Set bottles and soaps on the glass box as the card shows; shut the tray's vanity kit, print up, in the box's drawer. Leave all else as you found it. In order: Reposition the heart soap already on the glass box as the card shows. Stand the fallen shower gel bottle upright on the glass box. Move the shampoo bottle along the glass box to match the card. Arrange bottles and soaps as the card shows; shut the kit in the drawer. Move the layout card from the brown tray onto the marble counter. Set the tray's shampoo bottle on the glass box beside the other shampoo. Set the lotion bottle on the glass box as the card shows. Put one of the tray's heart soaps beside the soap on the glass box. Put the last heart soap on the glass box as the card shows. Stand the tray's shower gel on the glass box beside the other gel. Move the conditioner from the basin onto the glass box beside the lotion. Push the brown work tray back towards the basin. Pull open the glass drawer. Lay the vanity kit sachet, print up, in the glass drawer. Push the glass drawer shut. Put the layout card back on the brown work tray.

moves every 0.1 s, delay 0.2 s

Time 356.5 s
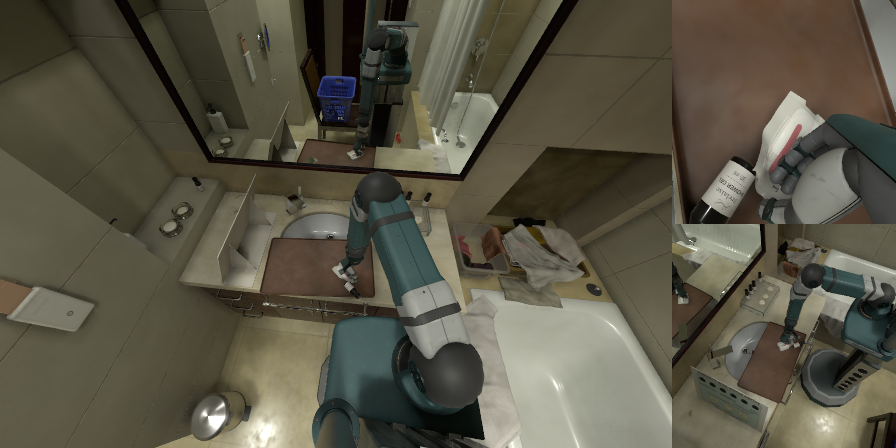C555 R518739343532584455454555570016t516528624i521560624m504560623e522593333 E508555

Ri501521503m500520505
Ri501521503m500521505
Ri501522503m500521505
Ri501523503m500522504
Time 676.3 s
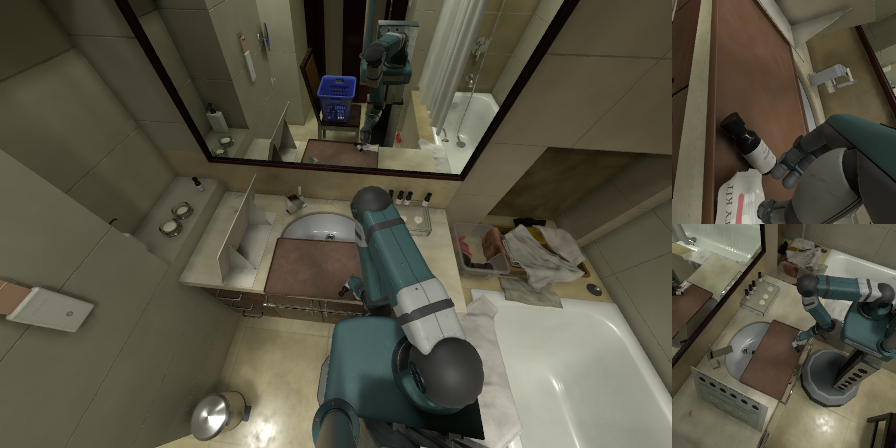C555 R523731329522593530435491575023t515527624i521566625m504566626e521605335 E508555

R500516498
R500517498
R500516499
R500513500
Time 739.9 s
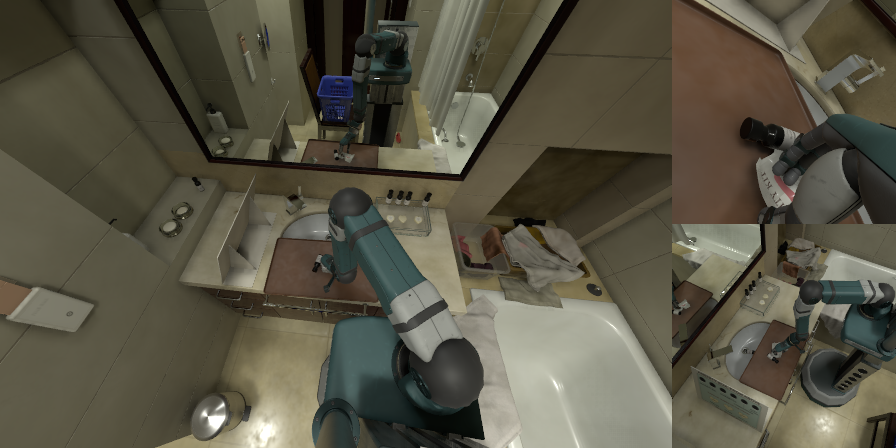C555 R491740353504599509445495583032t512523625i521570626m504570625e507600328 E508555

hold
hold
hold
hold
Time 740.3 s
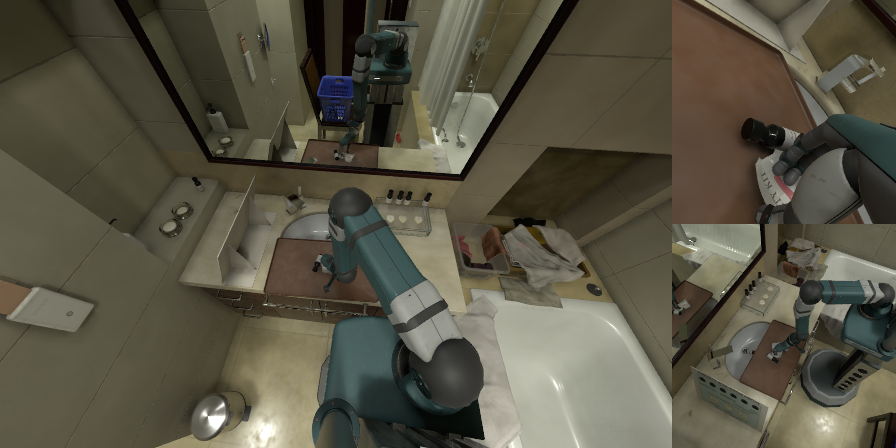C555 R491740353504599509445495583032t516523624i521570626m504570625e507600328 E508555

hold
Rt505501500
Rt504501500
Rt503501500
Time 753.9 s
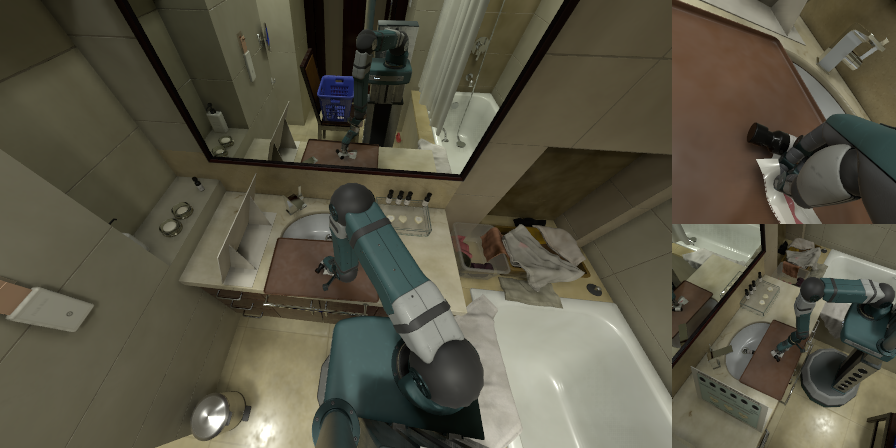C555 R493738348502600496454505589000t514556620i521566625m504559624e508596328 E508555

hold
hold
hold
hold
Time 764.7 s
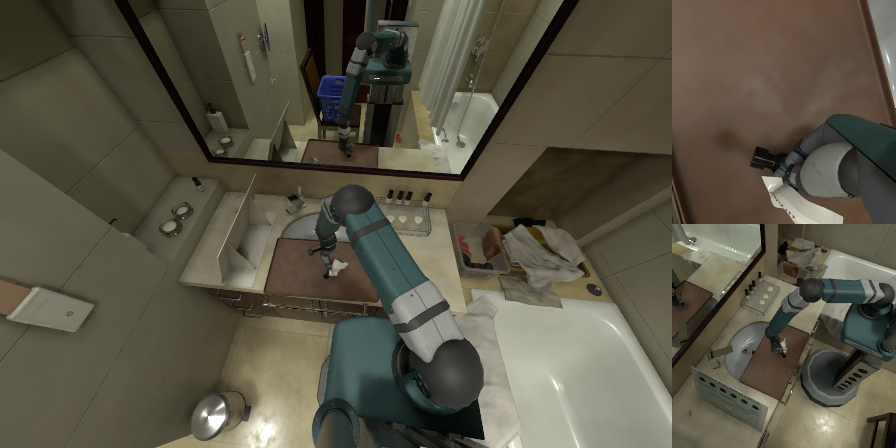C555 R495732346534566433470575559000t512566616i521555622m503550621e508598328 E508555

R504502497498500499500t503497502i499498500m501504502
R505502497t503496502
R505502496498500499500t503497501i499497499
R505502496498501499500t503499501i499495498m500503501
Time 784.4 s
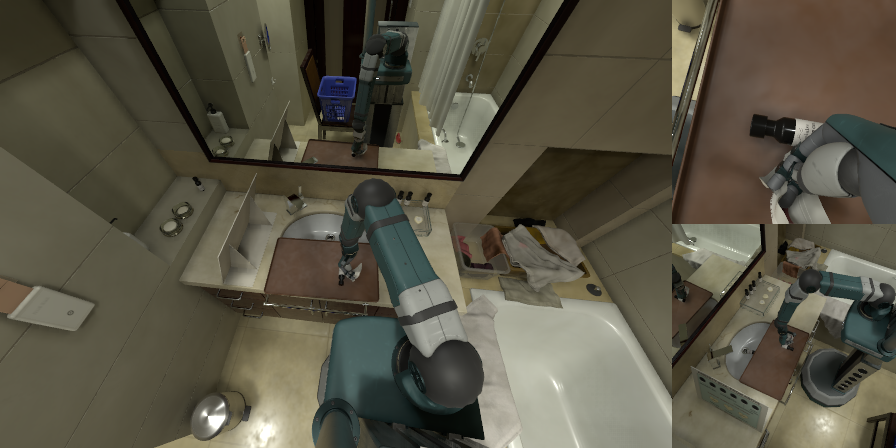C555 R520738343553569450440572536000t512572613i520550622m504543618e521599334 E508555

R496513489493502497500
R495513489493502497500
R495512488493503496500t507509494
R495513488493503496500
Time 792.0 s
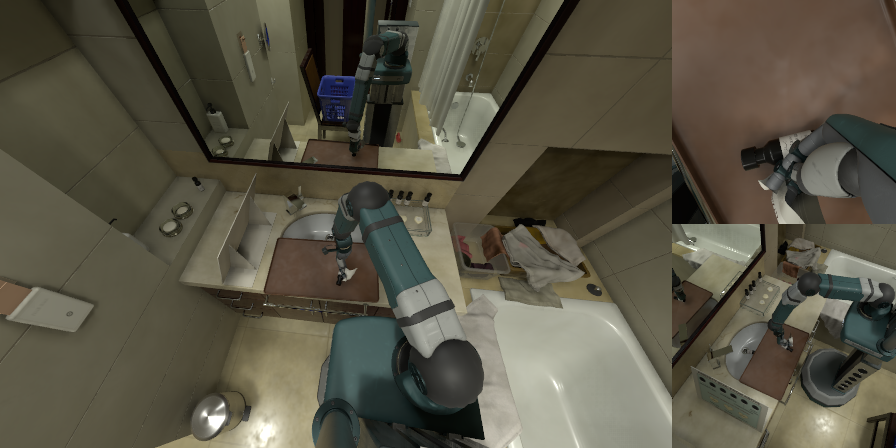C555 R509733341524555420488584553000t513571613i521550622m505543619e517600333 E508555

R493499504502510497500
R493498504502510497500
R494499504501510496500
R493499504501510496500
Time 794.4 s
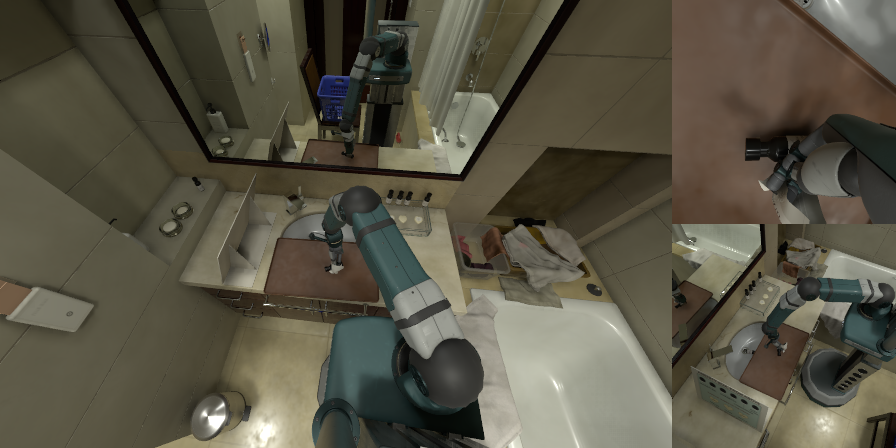C555 R496733348487561422539576552000t513572613i521549621m505543618e513602331 E508555

Rm500504502
Rt505506496i498491496
hold
Rt505507495i498490495
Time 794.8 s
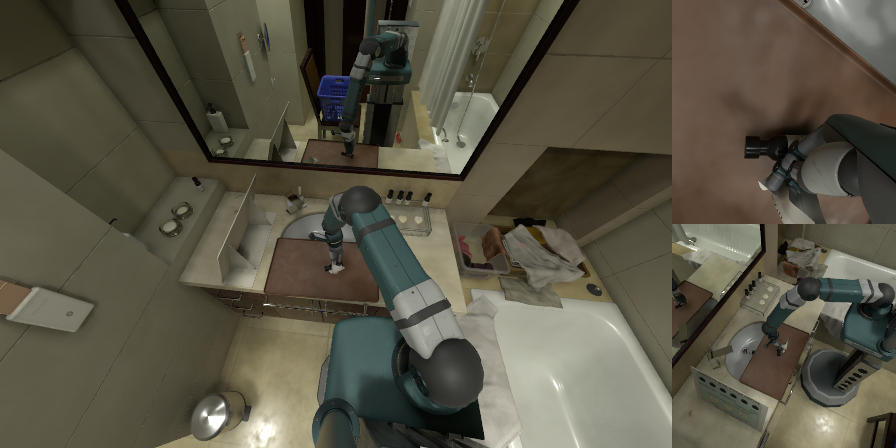C555 R496733348487561422539576552000t514572613i521549621m505543618e513602331 E508555

hold
Rm500503502
Rt506508495i499489494
Rt506509494
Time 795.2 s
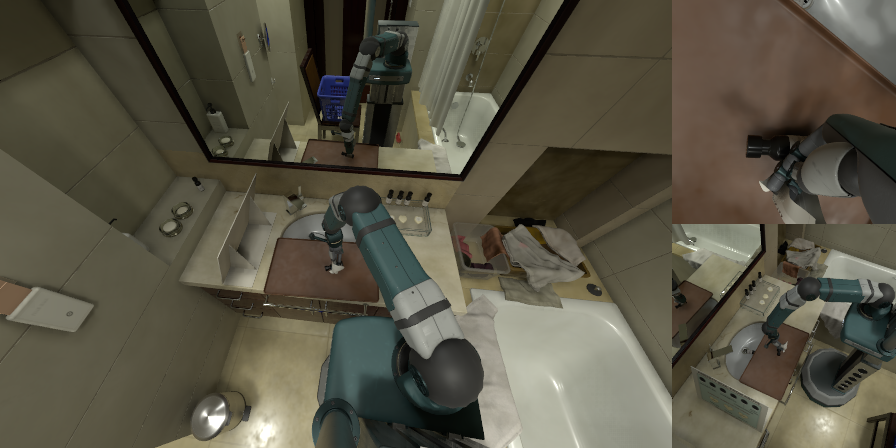C555 R496733348487561422539576552000t513572613i521549621m505543618e513602331 E508555

R500501500
R500503500
R500505500
R500506500
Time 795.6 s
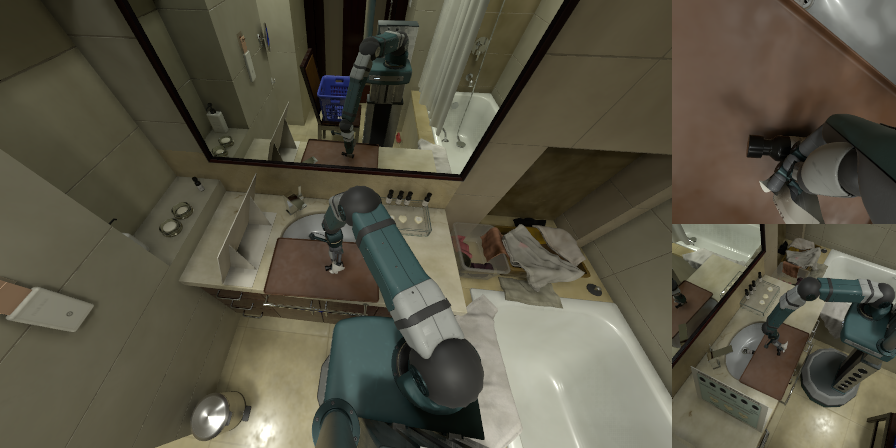C555 R496733348487561422539576552000t512572613i520548621m505543618e513602331 E508555

R500506500t506506497i500491496m500505503
R501507501t507509494i500489495m500504502
R502506501
hold
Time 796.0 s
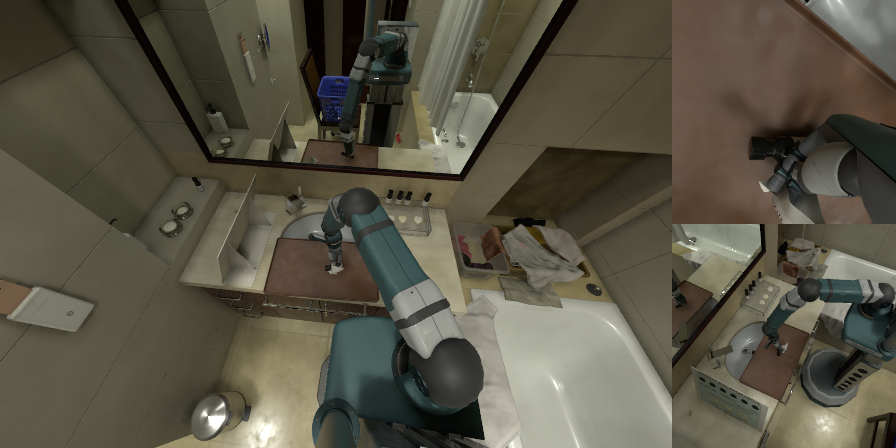C555 R495734349487562422540575553000t513572613i521547621m505542618e512603332 E508555

R506505502498498501500
R508505502498495502500
R508505502497493502500
R509505501497492503500
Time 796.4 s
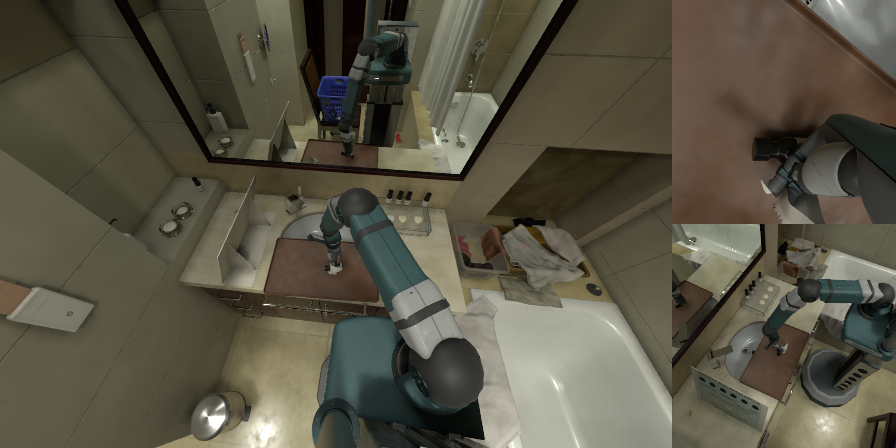C555 R494734348488562422537575554000t510572613i519548621m505541618e511603331 E508555

R509506501497491503500
R510506502497491503500
R510506502497491503500
R511506502497491503500
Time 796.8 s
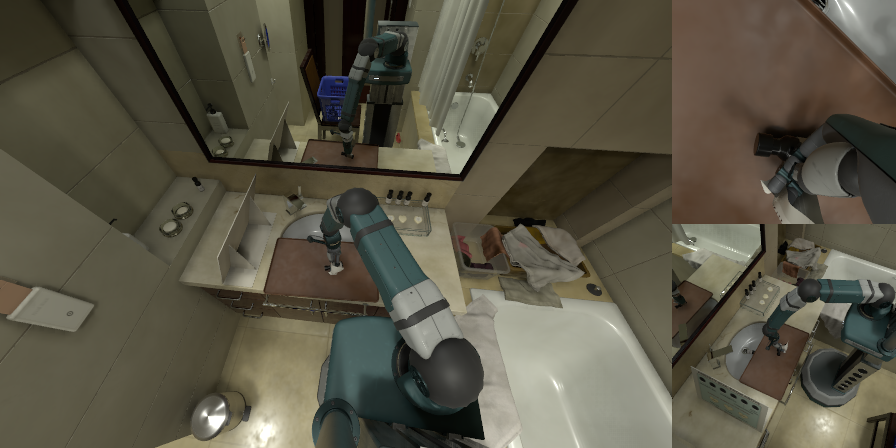C555 R495734348494561421530577556000t510572613i519548621m505541618e511603332 E508555

R511505502496491503500
R511505502496492502500
R511506502496493502500
hold
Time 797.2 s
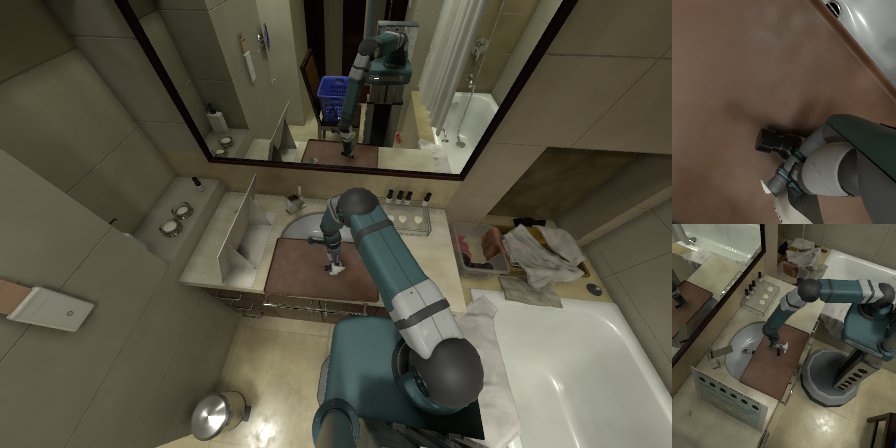C555 R496734348500560420522578558000t510572613i519548621m505541618e512603331 E508555

R510506503497497501500
hold
hold
hold
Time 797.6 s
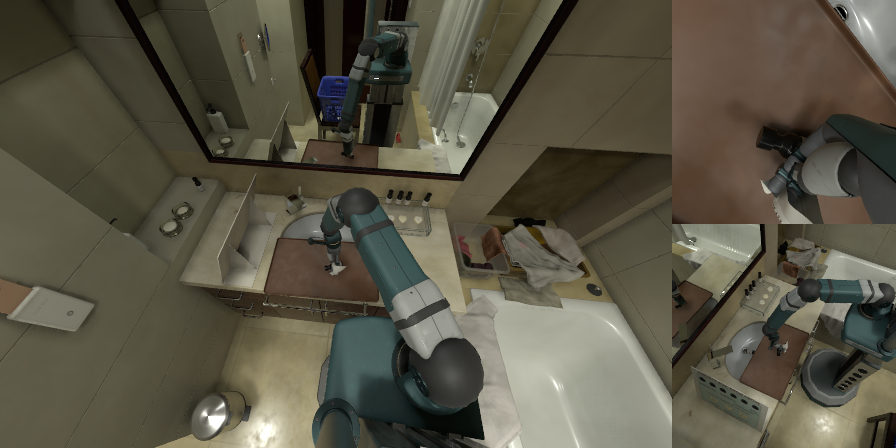C555 R496734348502559420519579559000t511571613i519548621m505541618e512603332 E508555

hold
R510507502497496501500
R511507502496493502500
R511507502496492502500
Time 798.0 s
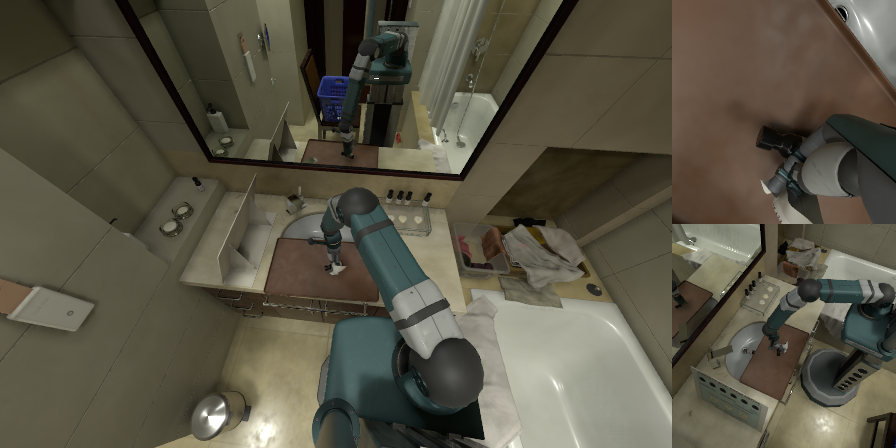C555 R496734348504559420516579559000t511571613i519548621m505541618e512603332 E508555

R511507502496492502500
R512507502496492502500
R512507503496491502500
R512507503495491502500
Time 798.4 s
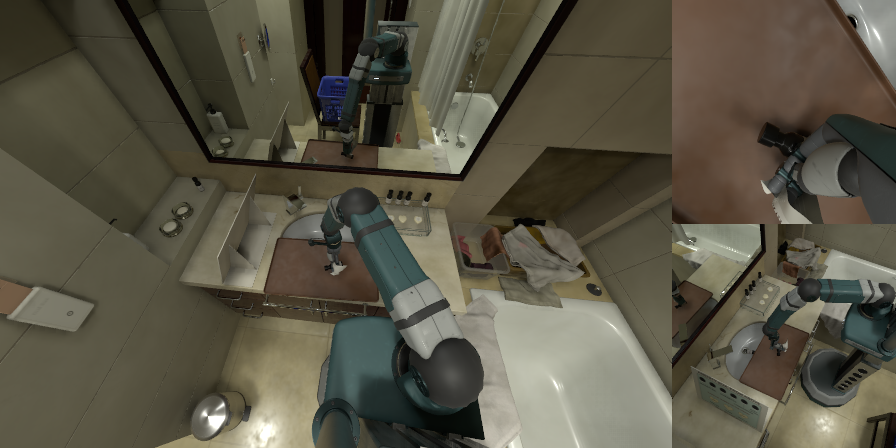C555 R497733347509559420509580560000t511571613i519547621m505541618e512603332 E508555

R512507503495492502500
R512507503495492502500
R512507502496492502500
R511508502496495501500
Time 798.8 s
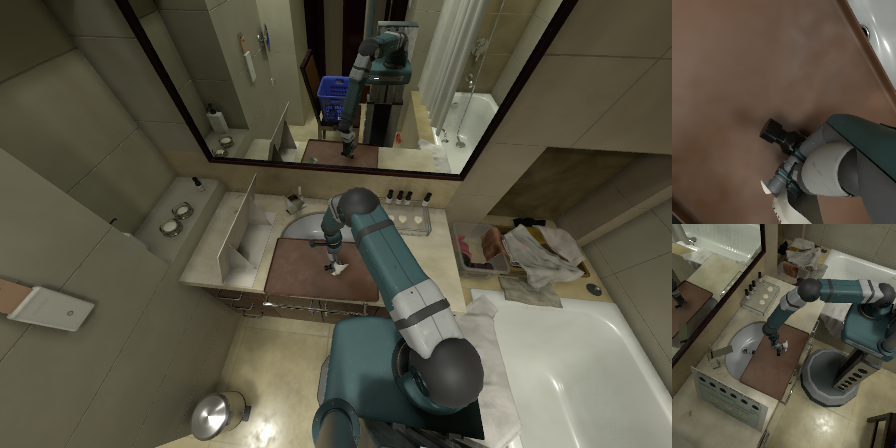C555 R499733348516558420499581559000t511571613i519547621m505540618e512603332 E508555

hold
R509507503
hold
hold
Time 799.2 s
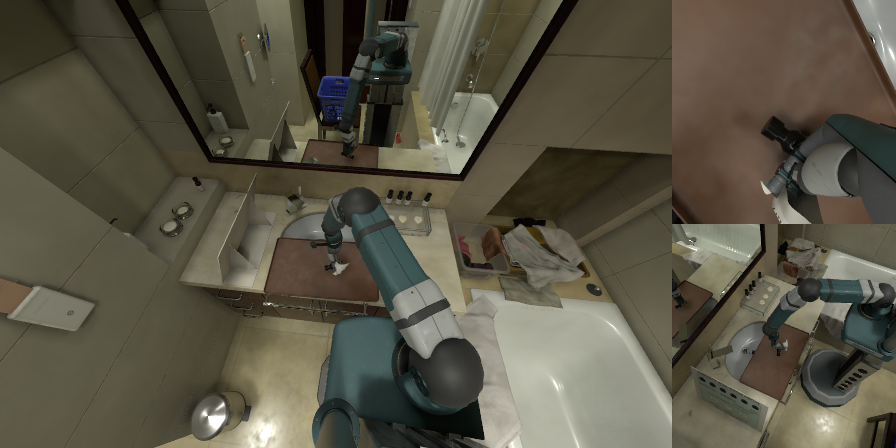C555 R499733348518558421496581559000t511571613i519547621m505540618e512603332 E508555

hold
Rt508510493
hold
hold
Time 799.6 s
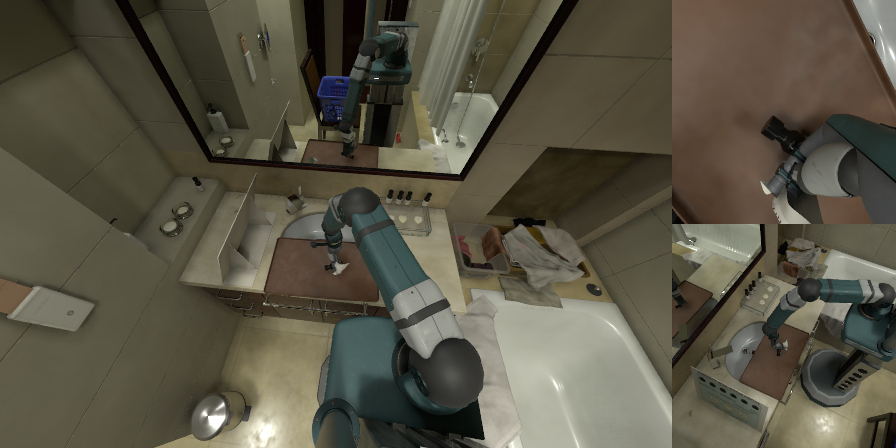C555 R499733348518558421496581558000t511571613i519547621m505540618e513603332 E508555

hold
hold
hold
hold
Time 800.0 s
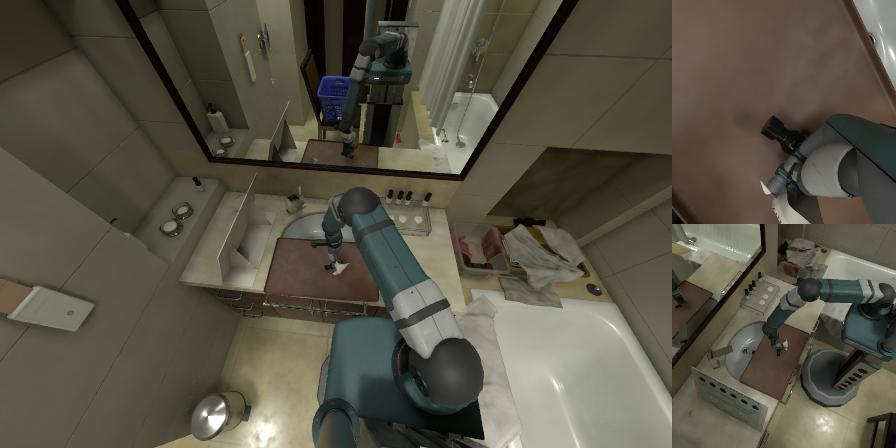C555 R499733348518558421496581558000t511571613i519547621m505540618e513603332 E508555

hold
hold
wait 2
R509509502
R509510502
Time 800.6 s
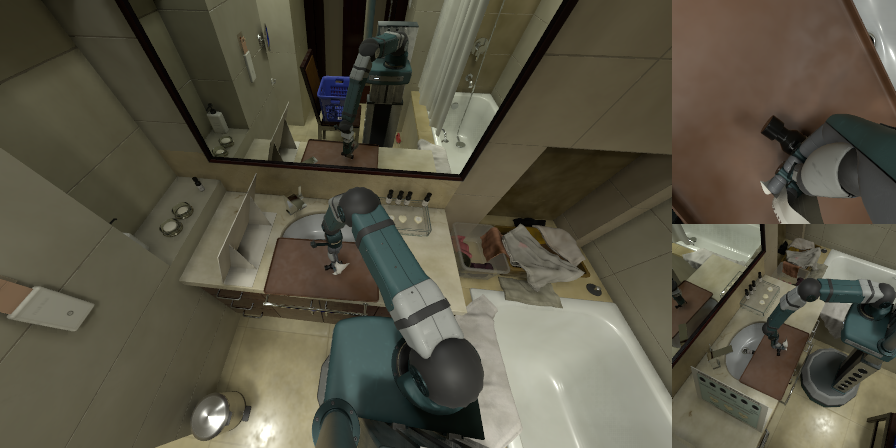C555 R499733348518558421496581558000t511571613i519547620m505540618e513603332 E508555

R508511502
hold
R509511501
R510512501
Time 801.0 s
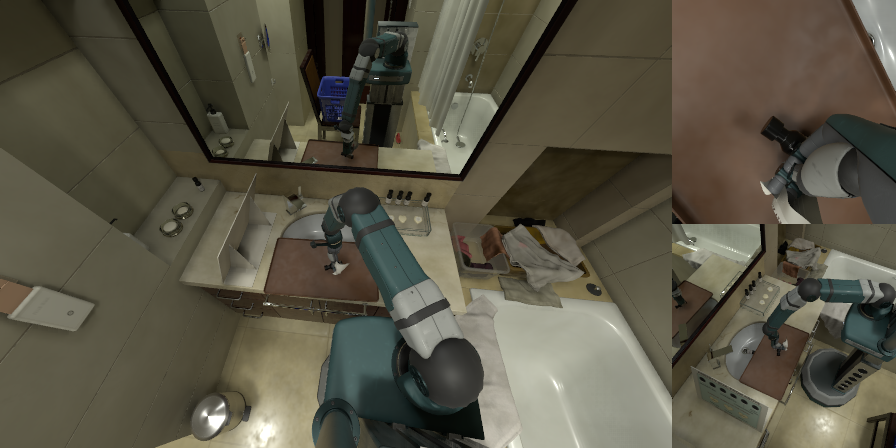C555 R499734348518559421496581559000t511571613i519546620m505539618e512603332 E508555

R510512500
hold
R511511500
R511511499
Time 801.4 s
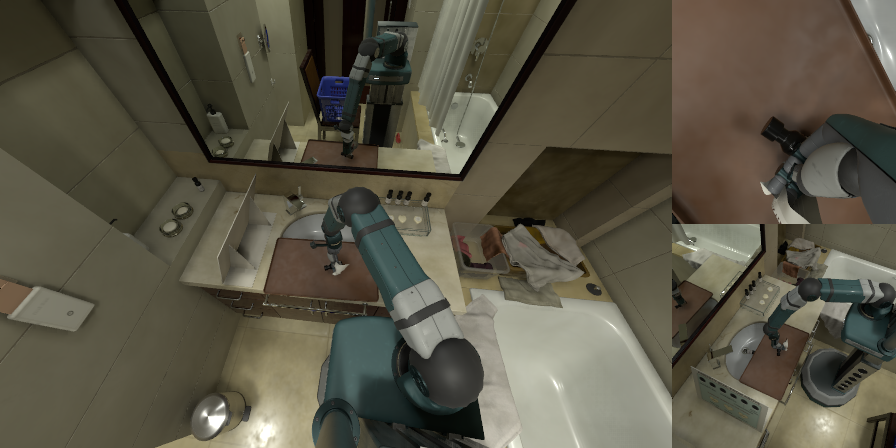C555 R498734348517560422497580560000t511571613i519546620m505539618e512603332 E508555

R511512498
hold
R512512498
R512512498
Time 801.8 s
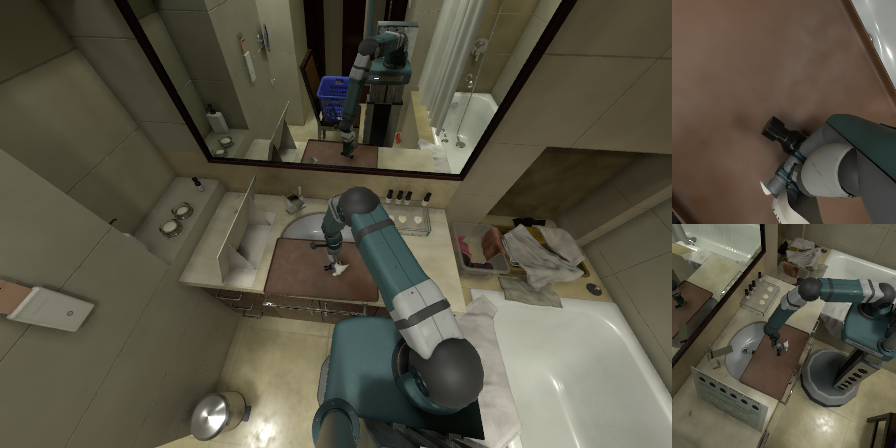C555 R498734347517560422497580560000t511571613i519546620m505539618e511602332 E508555

R512512498m500506502
R512512498
R512512498
hold
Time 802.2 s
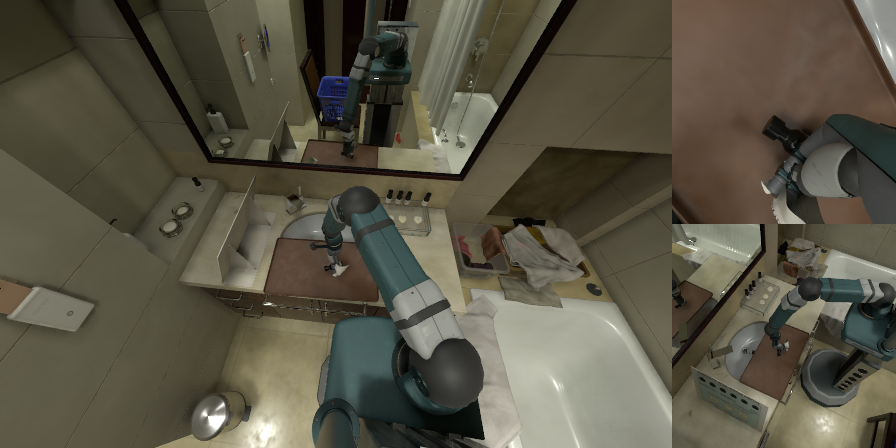C555 R499734346516560422497579561000t511571613i519547621m505540619e511602332 E508555

R498501502500500500500
hold
Rt508509494i500489494
hold
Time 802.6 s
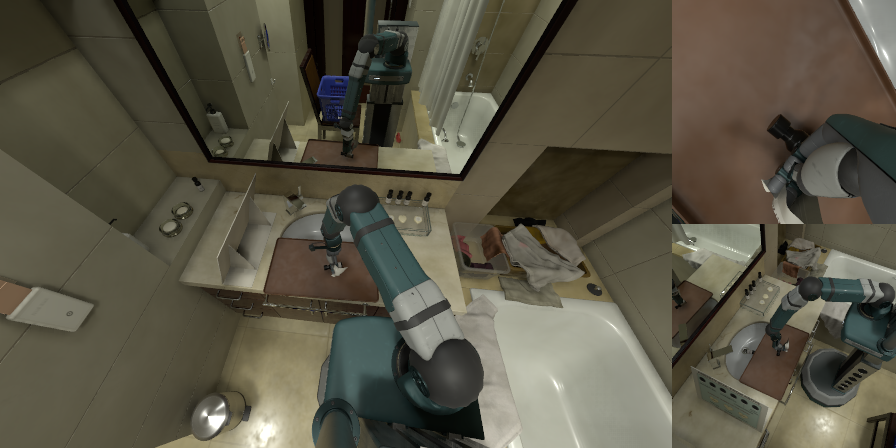C555 R497733345515563424498578563000t511572613i519548621m505541619e511599330 E508555

R509503503
R507504502i496493496
Ri496496498
Ri497495497
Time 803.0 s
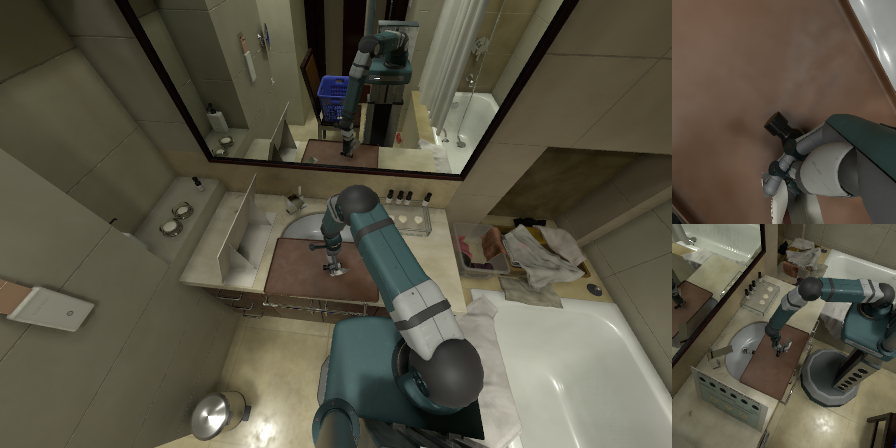C555 R498733346516562423497578562000t516572613i523544619m505541619e512600331 E508555

Ri499491495
Rt506508495
hold
R504504500
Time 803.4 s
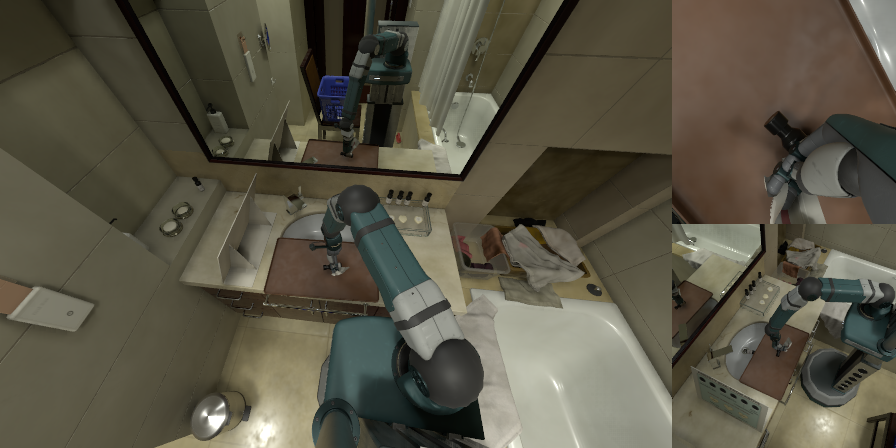C555 R498733346516562423497578562000t513573612i520546620m505541618e512600331 E508555

hold
hold
hold
hold
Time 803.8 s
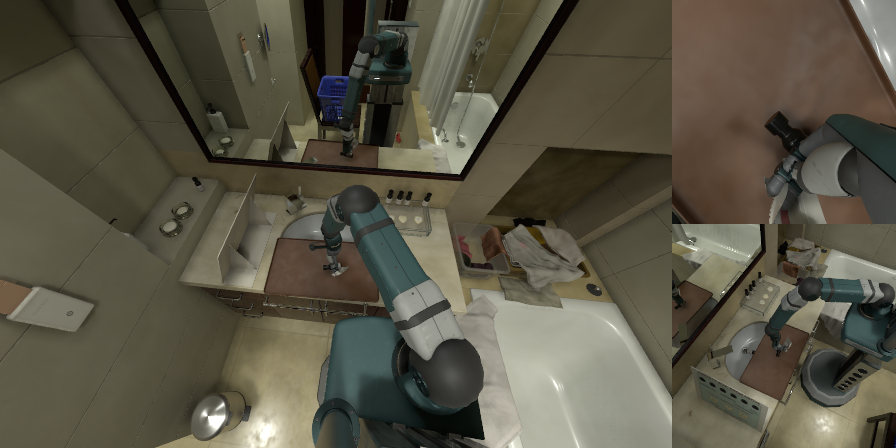C555 R498733346516562423497578562000t512573612i520546620m505541618e511600331 E508555

R505505501497500499500
R505507501
R505508501496500499500
R505509501495499499500
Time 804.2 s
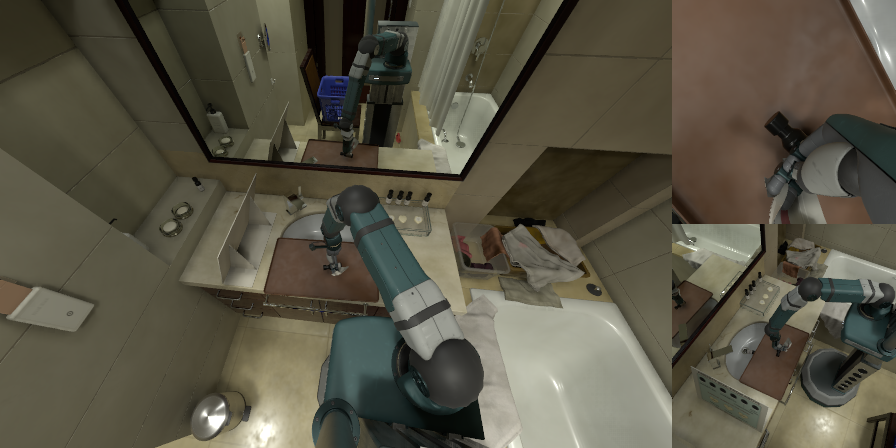C555 R498734346516561423497579562000t512572613i520546620m505540618e511601331 E508555

hold
R506510500495499499500t507509494
R506510500494498498500
hold
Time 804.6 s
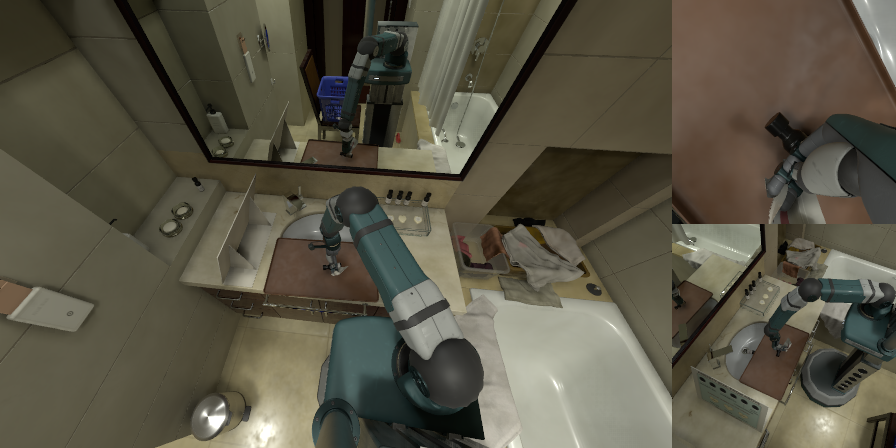C555 R497734346516560422498579561000t512572613i520546619m505540618e510602331 E508555

R508510501493498498500
hold
R509510502493497499500
R509510503493497499500
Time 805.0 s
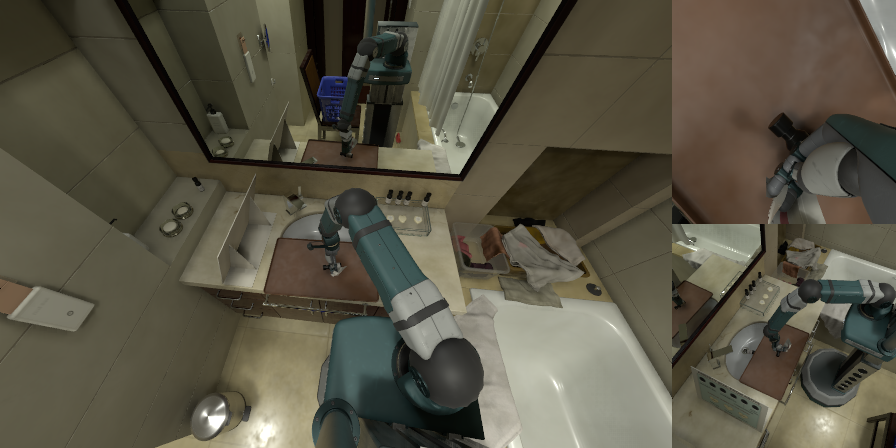C555 R496734346517558421499581559000t512572613i520546619m505539618e510603331 E508555

R509510503493498499500
R510510502493498499500
R510510502493497499500
hold
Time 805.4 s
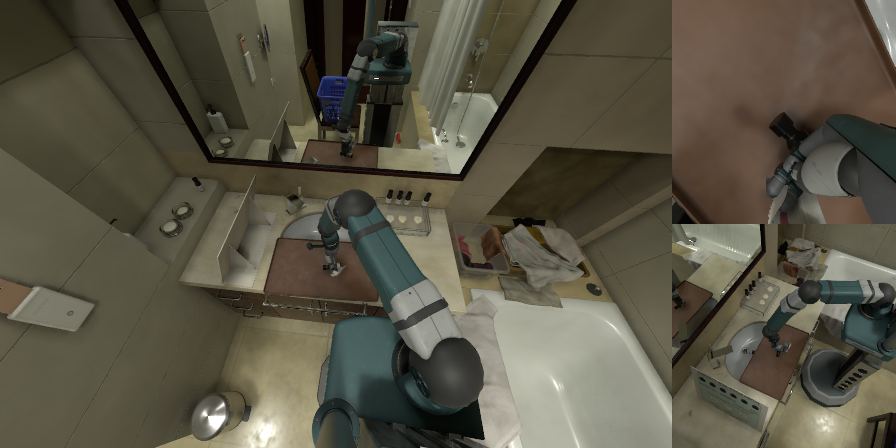C555 R496733346518556419499582557000t512572613i520545619m505539618e510604331 E508555

hold
hold
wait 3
R510511501
R510512500
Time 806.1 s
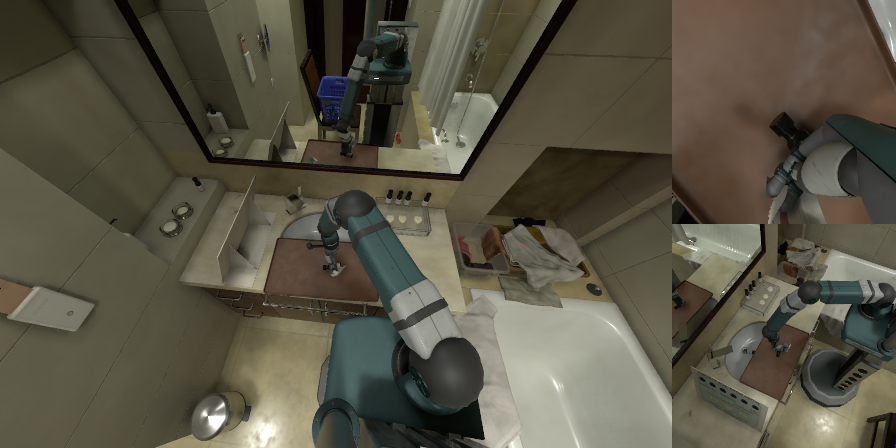C555 R496733346519556419499582557000t512572613i520545619m505539618e509604331 E508555

hold
R510511501494497499500
R510511501
R510511501
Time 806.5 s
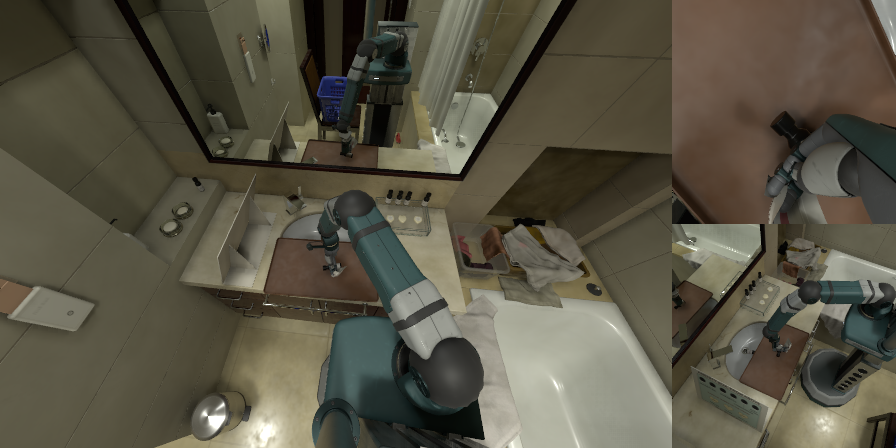C555 R496734345519556419499582557000t512572613i520546619m505538618e509604331 E508555

R510511501
R510510501
R510510501
R510510501
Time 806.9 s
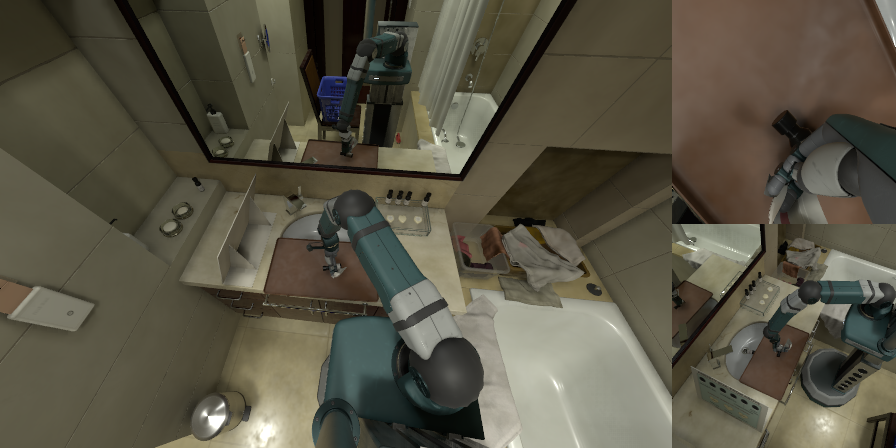C555 R496734344519556419499582557000t512572613i520546620m505539618e509604331 E508555

R510511501
R510511501494497499500
R511510500
R511510501
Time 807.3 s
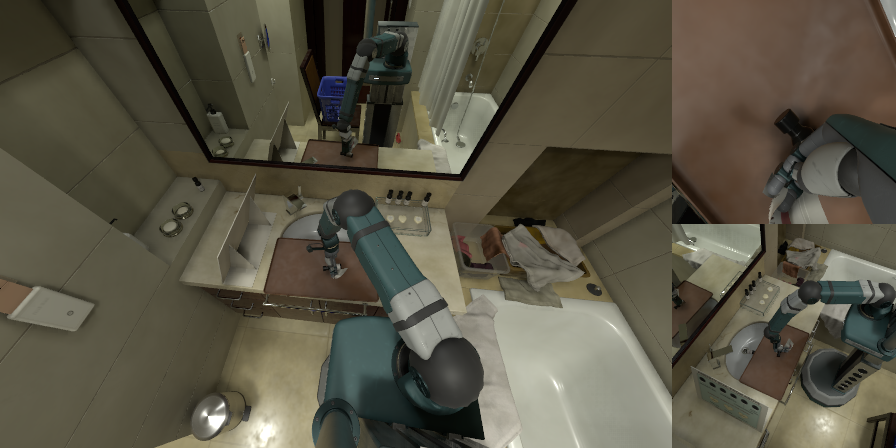C555 R496734343519556420498582557000t512572613i520546620m505539618e509604331 E508555

R511511501
R511511500
R511511500493497499500
R511510501
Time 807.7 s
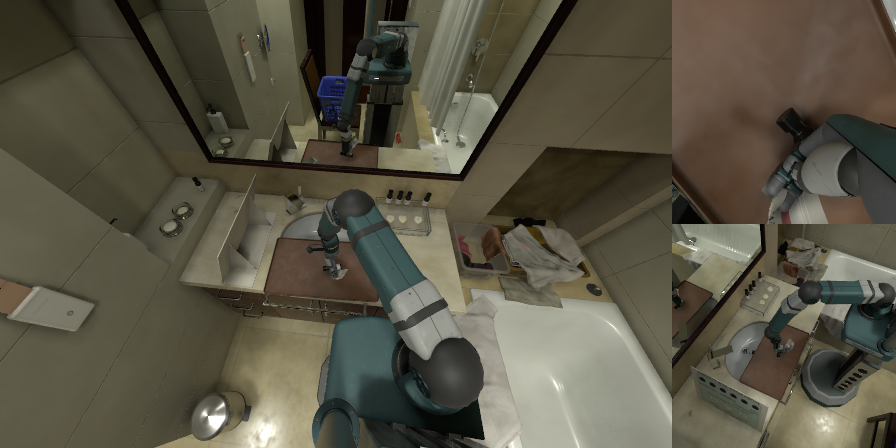C555 R496735342520557420498582557000t512572613i520546620m505539619e508604331 E508555

R512510500
R512511500
hold
hold
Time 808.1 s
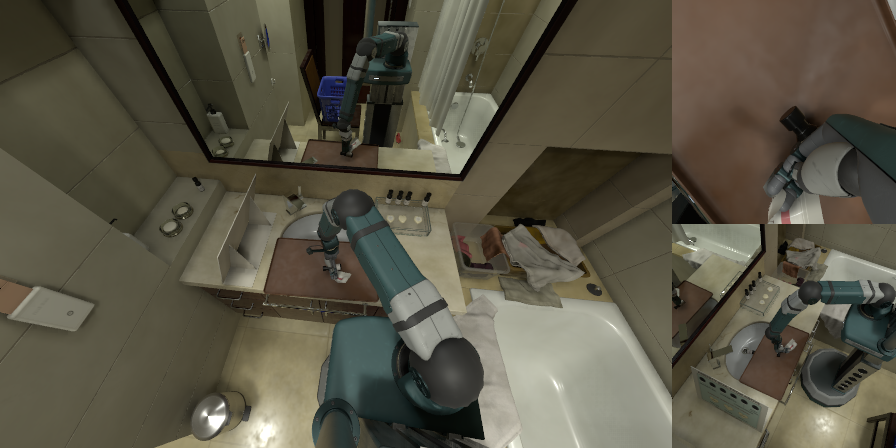C555 R497735341520557420497582557000t512572613i520546620m505540619e509603330 E508555

R511511503
hold
hold
hold
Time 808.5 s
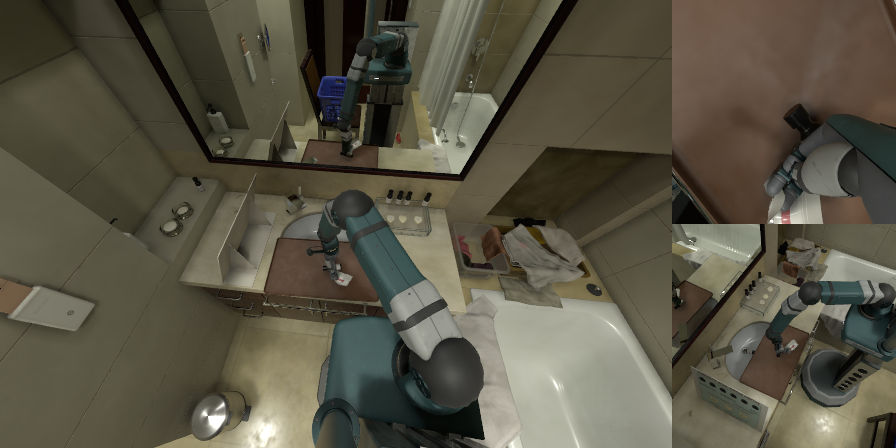C555 R496735341521557420497582558000t512572613i520546619m505540619e508603331 E508555

R512510504
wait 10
R512511504
hold
R512512503
hold
R512511502491498498500
